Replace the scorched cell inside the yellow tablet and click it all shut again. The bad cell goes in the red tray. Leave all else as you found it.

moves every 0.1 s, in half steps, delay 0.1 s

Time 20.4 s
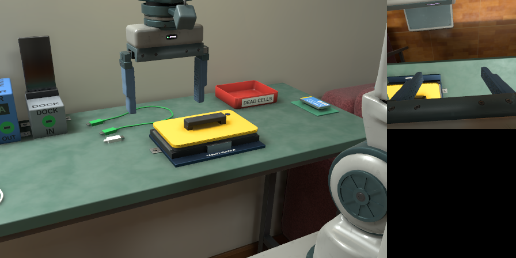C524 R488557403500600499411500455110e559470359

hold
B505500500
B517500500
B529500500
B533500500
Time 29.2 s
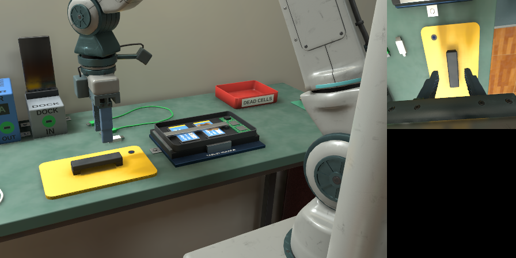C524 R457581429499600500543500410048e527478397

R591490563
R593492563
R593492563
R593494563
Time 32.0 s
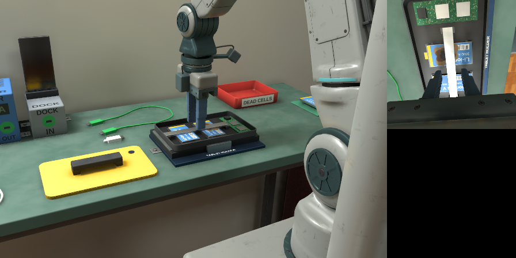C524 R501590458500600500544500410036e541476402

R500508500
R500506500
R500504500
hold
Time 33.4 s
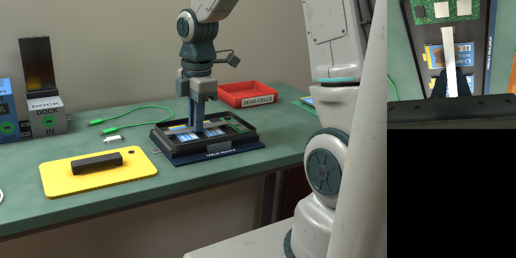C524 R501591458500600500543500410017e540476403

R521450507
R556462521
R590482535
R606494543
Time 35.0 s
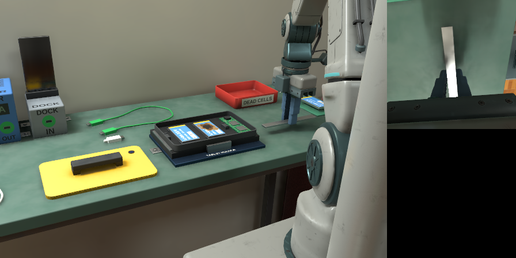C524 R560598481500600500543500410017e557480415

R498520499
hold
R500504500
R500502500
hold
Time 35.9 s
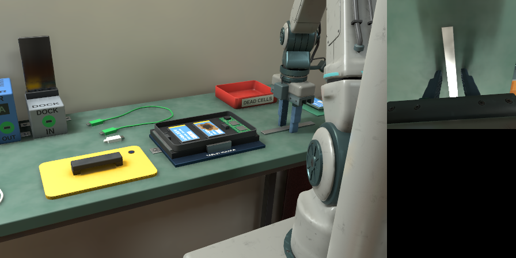C524 R560601481500600500543500410035e557481417

R501498498
R501482498
R500460500
R496436499500504500500
R489420496500510500500
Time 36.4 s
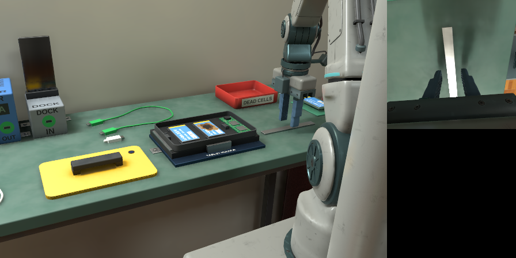C524 R560595481500600500543500410036e557480415

R465424486500532500500
R436440476500554500515
R417468470500570500500
R410492465499578502500
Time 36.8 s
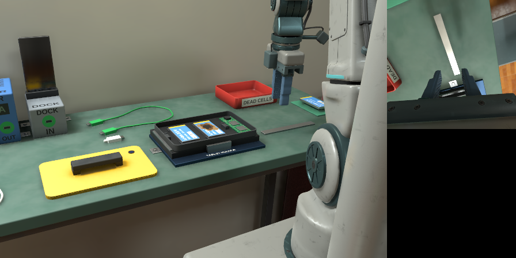C524 R550581477500600500515500401050e555475404

R409504465499582502500
R406504466499584502500
R407504464499584502500
R409504465499582502500
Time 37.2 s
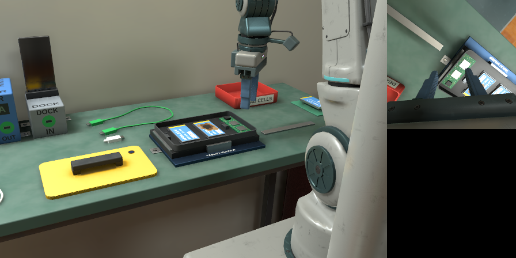C524 R530581470500600500455500411051e549474399

R414504467500576500500
R424504470500568500500
R444502479499552502500
R464502488499534502500
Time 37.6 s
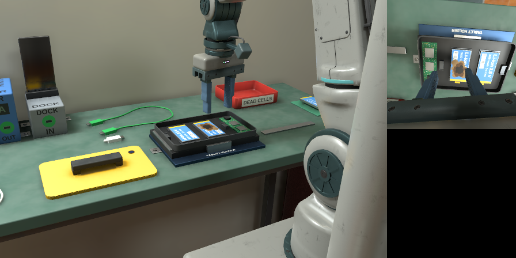C524 R512582463501600500415501447051e544474397

R483502494499518502500
R494500498
hold
hold
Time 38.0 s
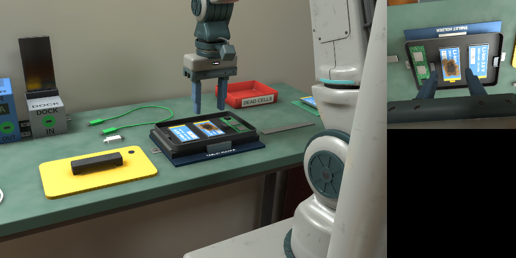C524 R508582462500600500410500457051e542474397

R501520503
R501540503
R501550504
R501546503
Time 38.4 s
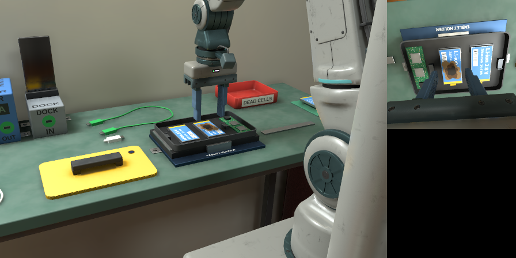C524 R509588462500600500410500457051e541475399

R500534500
R500522500
hold
R500502500
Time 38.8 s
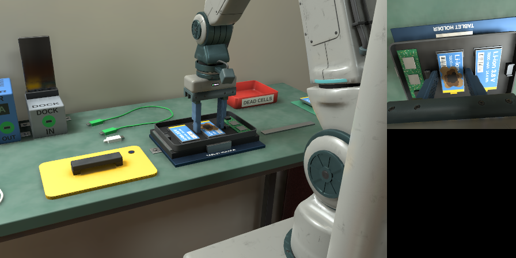C524 R509594462500600500410500457051e539477403

R500500500500500500486
hold
hold
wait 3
R500488500
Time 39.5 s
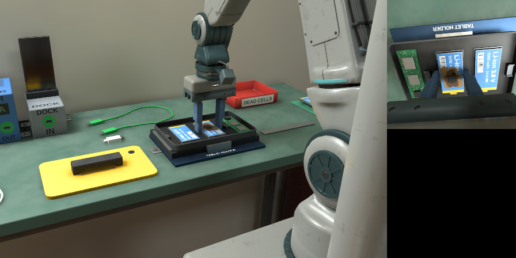C524 R509594462500600500410500457043e538477404

R502474501
R503456503
R507444517
R519450549
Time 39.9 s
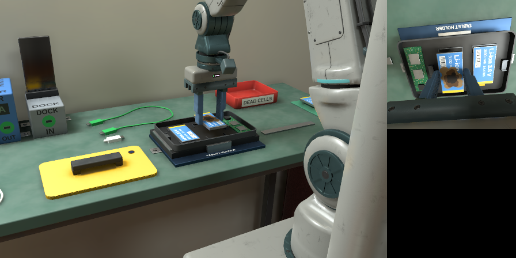C524 R509588463500600500410500457043e540476401

R531466582
R541484603
R544496608e486530565
R545500610
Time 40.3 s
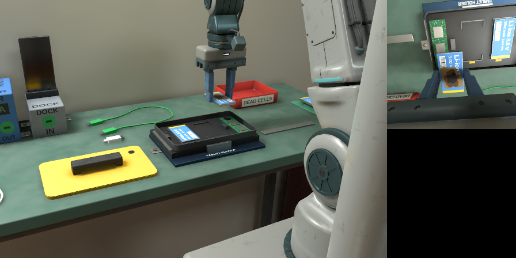C524 R516581481500600499410499457043e541478407

R542500612
R545500610503500499500
R545500610
R543500610
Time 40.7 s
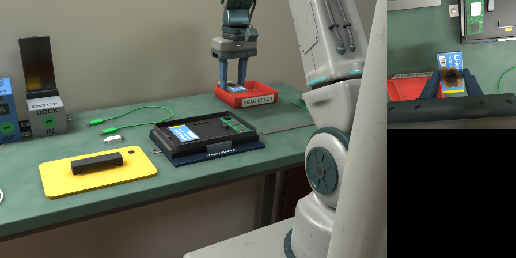C524 R526581505500600500410500457043e540487423

R543500610
R540506600
R534514586
R522526554
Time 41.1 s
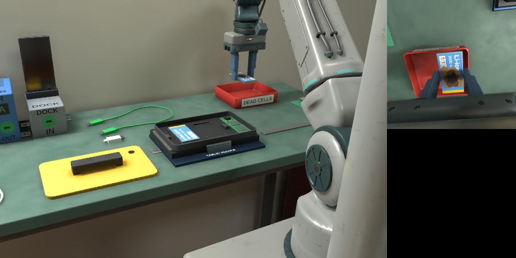C524 R535582528500600500410500457043e542501441

R507532522
R501520504
R500506500500498500500
hold
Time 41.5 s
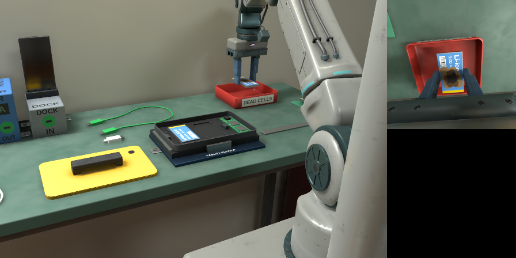C524 R538587533500600500410500457043e543508447

R498498499500500500500
R498502499
R498520499
R500540500
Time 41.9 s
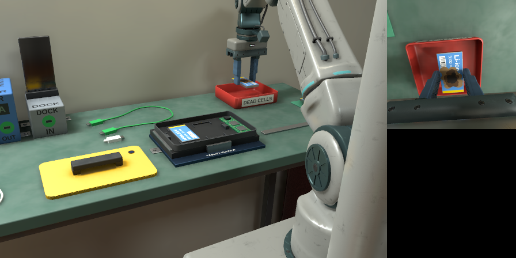C524 R537588533500600500410500456043e543508447

R500550500
R500546500
R500534500
R500522500
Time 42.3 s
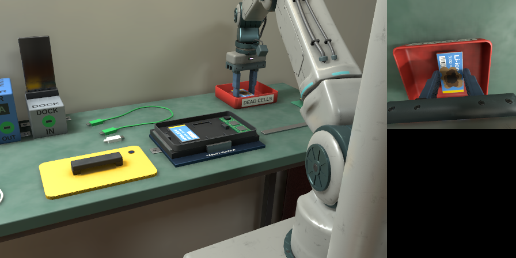C524 R537598533500600500410500456043e543511449

R500510500
hold
hold
R500500500500500500513
hold
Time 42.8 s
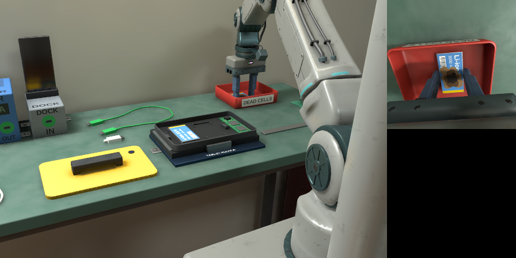C524 R537600533500600500410500456043e543512450

hold
hold
R500490500
R500472500
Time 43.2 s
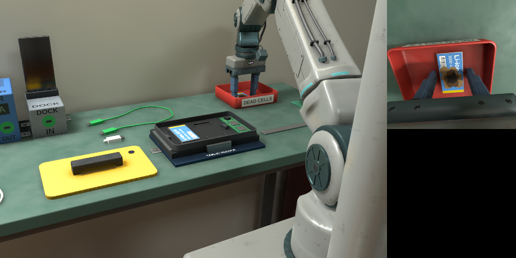C524 R537600533500600500410500456056e543512450

R503446499
R508424496
R530424491
R563440481
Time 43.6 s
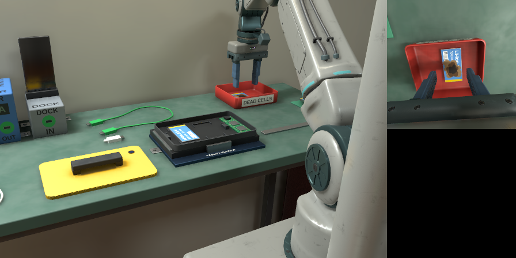C524 R539587533500600500410500456056e544508447

R589466473
R603490470
R610506470
R612512469
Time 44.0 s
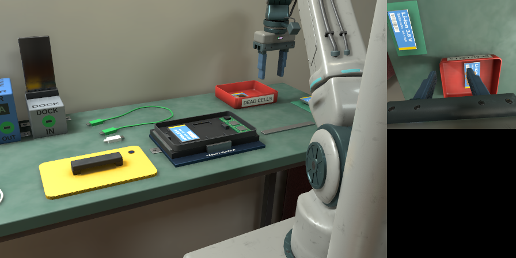C524 R558582527500600500410500456056e552501442

R608510469
R599508470
R580506476
R556506483
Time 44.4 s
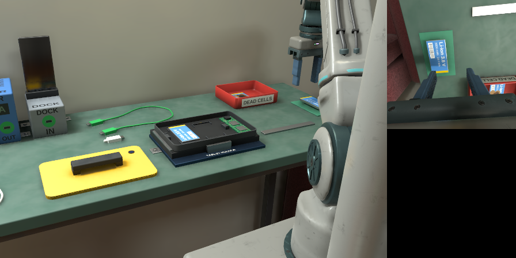C524 R581584520500600500410500456056e562497438

R530504491
R512500496
hold
R500500500
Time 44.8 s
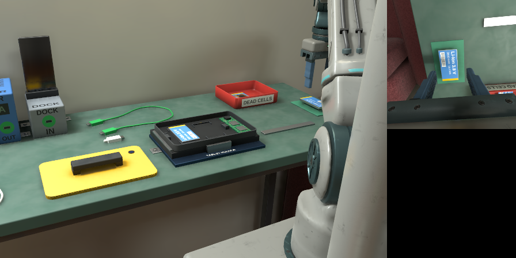C524 R587584518500600500410500456056e565496437

hold
R501512503
R501532509
R502548511
R503556510
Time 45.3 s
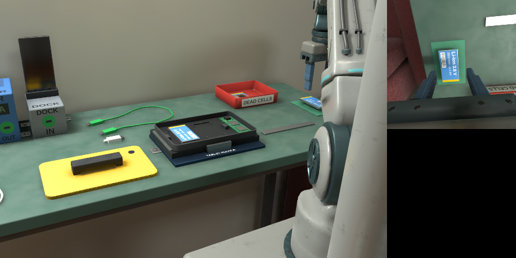C524 R587587519500600500410500456056e565498439

R502548505
R501532503
R500518500
hold
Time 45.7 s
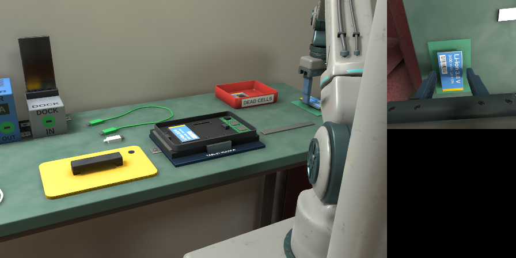C524 R587597520500600500410500456056e566502443

hold
R500498500500500500481
hold
hold
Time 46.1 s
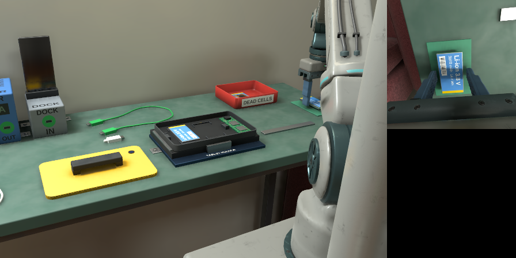C524 R587598520500600500410500456043e566502443

hold
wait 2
R500480500
R498460499
R488440492
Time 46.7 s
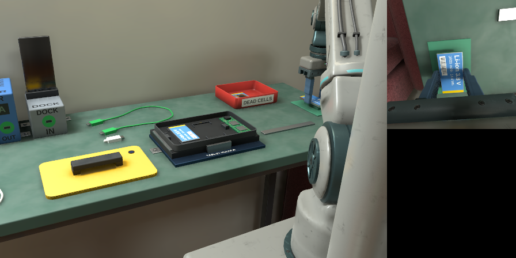C524 R587595520500600500410500456043e566502443

R475434481
R448450459
R423478442
R411494434
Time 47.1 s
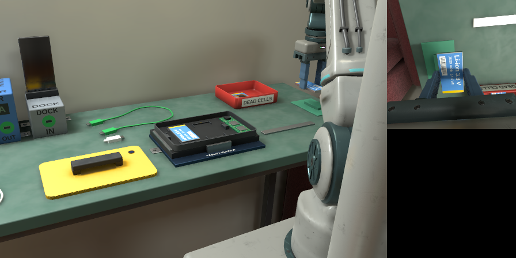C524 R579584514500600500410500456043e563494435

R409498431
R409500431
R409500433
R409500433
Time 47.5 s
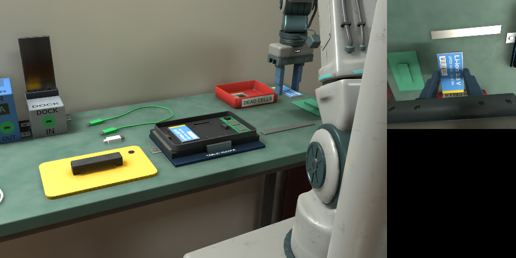C524 R559584499500600500410500456043e554485423

R409500431
R408500430
R409498433
R409498433
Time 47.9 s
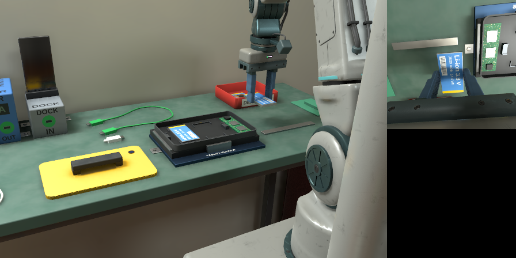C524 R539584484500600500410500456043e548479411

R409500433
R409500431
R413502434
R426514445
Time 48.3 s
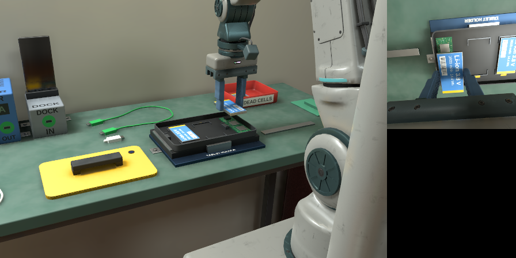C524 R519584470500600500410500456043e544476402

R443526457
R468534476
R490532492
R500520500
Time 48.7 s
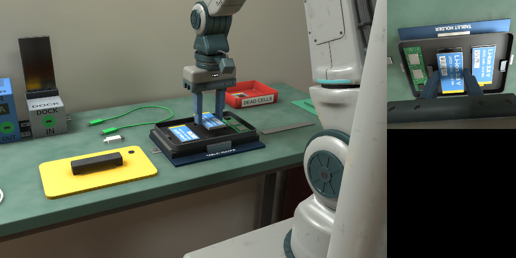C524 R508590462501600500410501456043e541476401

hold
hold
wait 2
R502504501
R502508501
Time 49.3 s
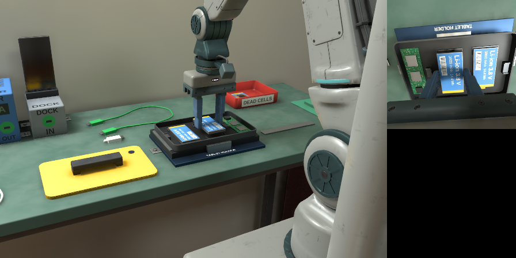C524 R509592462500600500410500456043e540476402

R502510501
R500508500
R500504500
R500502500
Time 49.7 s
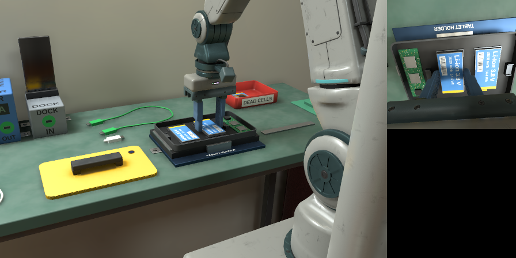C524 R509594462500600500410500456043e539477403

R500502500
R500504500
R500504500
R500504500
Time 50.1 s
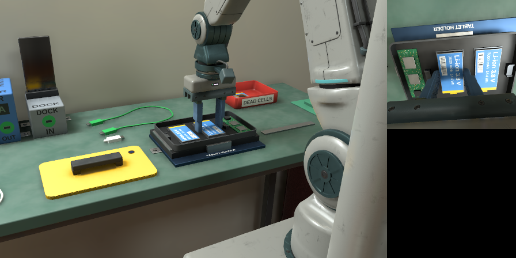C524 R509594462500600500410500456043e539477404

R500508500
R500512500
R500516500
R500518500
R499518502
hold
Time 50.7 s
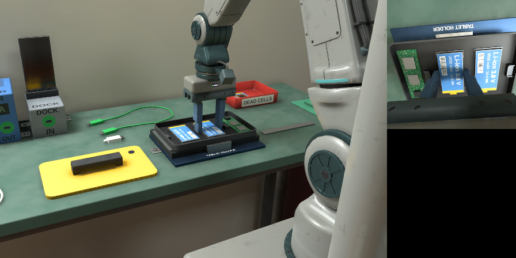C524 R509594462500600500410500456043e539477404

hold
R500512500
R500504500
R500502500
R500498500
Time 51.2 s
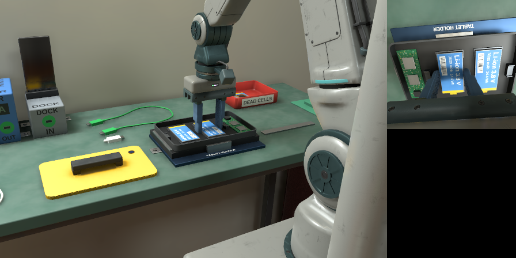C524 R509594462500600500410500456043e539477404

hold
hold
R500498500500500500510
R500498500500500500508
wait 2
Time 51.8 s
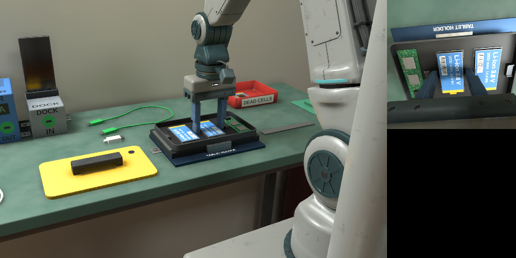C524 R509594462500600500410500456051e539477404

R500490500
R500468500
R513448505500490500500
R533434514500474500500
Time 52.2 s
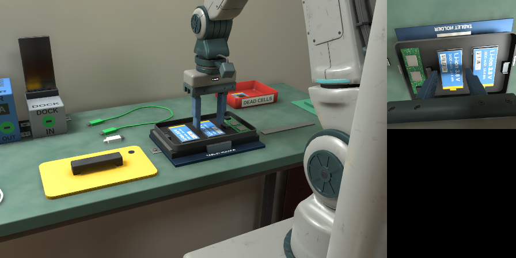C524 R509590462500600500411500455051e540476402

R560446523500452500485
R586476532500428500500
R601500539501416498500
R606508542501412498500
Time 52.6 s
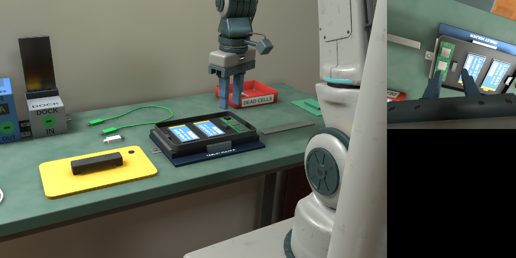C524 R524581468500600500437500423036e547474397

R605510540501412498500
R605510540501412498500
R603508539501414498500
R597506537501420498500
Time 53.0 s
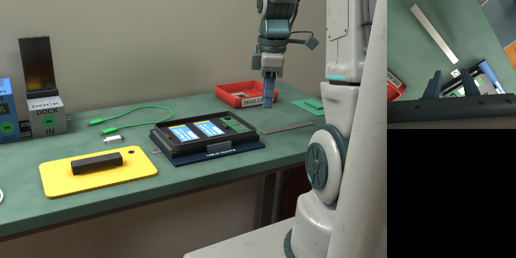C524 R547583476500600500497500400036e553475402

R581506530501434498500
R556504521501452498500
R532504511500470500500
hold
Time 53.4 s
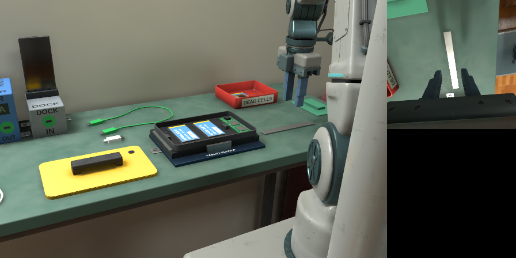C524 R562584482500600500540500409036e559477408

R502500501
hold
hold
R494516498
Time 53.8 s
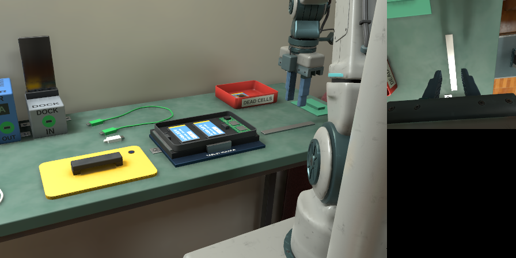C524 R563584482499600500543500410036e559477408

R491534497
R487550495
R486558493
R487552494501498498500
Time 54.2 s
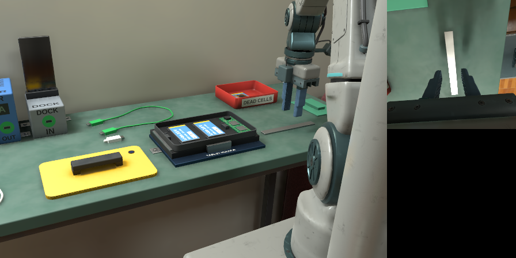C524 R561592482500600500543500410036e559478411

R494538498
R500524500500500500500
R502512501
R500508500
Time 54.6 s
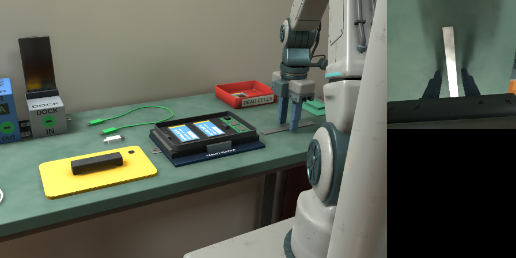C524 R560600481500600500543500410036e559481416

R500508500
hold
hold
R500500500500500500464
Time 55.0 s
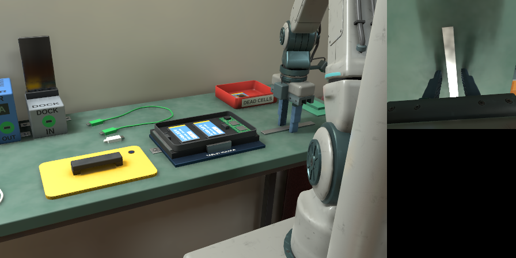C524 R560601481500600500543500410036e559481417

R500500500
hold
hold
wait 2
R500478500
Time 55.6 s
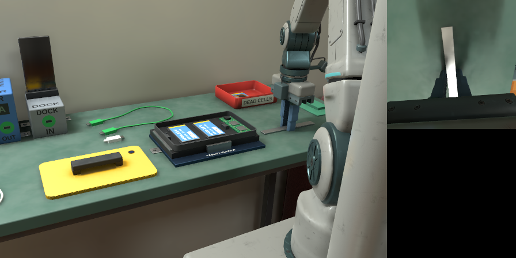C524 R560601481500600500543500410017e559481417

R498454499
R493430496
R482420492
R450436479
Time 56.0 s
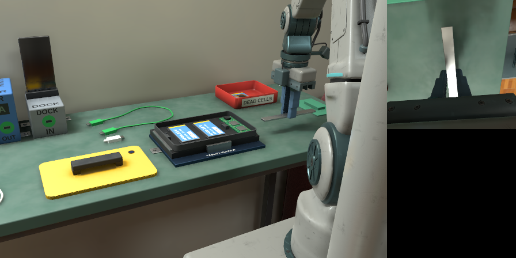C524 R559590481500600500543500410017e558478412

R416460467
R395482460
R388494456
R386500455
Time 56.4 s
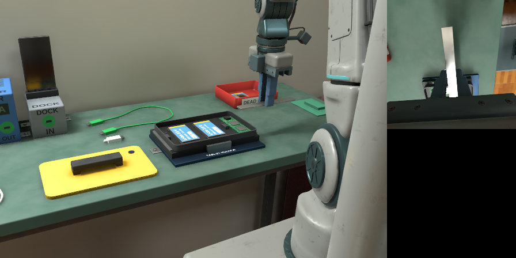C524 R540582474501600500543500410017e554475402

R386500455
R386500455
R388502456
R404514461499500502500
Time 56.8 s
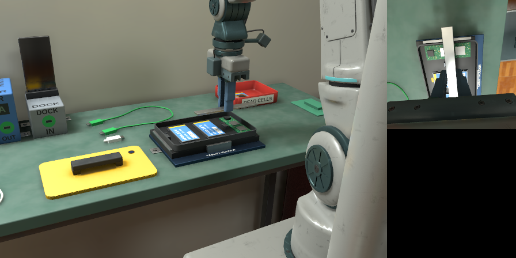C524 R515582464501600500543500410017e548474398

R422526469
R455534483
R485534495
R500520500
